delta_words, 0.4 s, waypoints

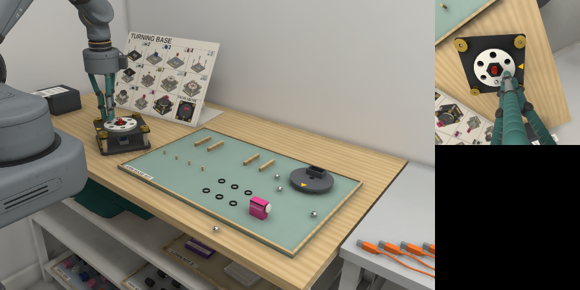R -328 426 1094, 0 100 0, -46 0 -89, 12. Camera 1319, 0 43 90, 100 -1 0

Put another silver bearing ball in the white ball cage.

R down 6 near 2 close 12
